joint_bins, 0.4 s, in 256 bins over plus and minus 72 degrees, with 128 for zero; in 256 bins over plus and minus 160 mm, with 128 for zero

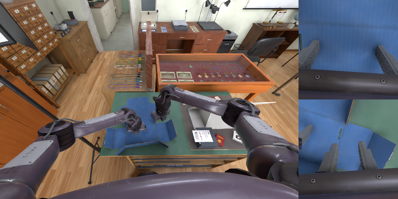R joints 57 32 -78 85 -75 -30 113, 485 -120 117, 10 3 -99, 38 -92 1, 35. L joints 54 17 -95 72 -53 -36 134, 469 36 17, 21 0 -98, -1 -100 0, 99. Torso joints 880. Base. Camera 129 -10 786, 63 -8 -78, -12 -99 0

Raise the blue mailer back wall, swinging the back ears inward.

138 103 124 74 128 149 139 80 128 128 128 128 128 128 128 231 128 128 128 128
